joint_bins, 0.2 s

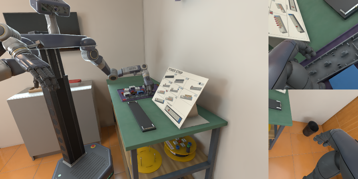R joints 85 81 -43 134 94 -100 35, 322 -260 313, 0 0 -100, 98 17 0, 96, tips 15 -12 123, 21 106 124, 4 106 125, -13 107 122, -28 104 102. L joints 81 48 -54 63 74 -87 -78, 424 494 31, 1 -1 -100, -72 69 -1, 66, tips 15 -6 124, 24 -87 126, 6 -87 125, -10 -40 66, -22 -39 60. Torso joints 561. Base. Camera 911 -516 454, -50 80 -33, 86 51 -6

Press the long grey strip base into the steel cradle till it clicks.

128 129 129 127 129 128 128 255 128 128 128 128 128 128 128 128 128 128 128 128 128 128 128 129 127 122 127 129 133 126 176 128 128 128 128 128 128 128 128 128 128 128 128 128 128 128 127 128 128 128
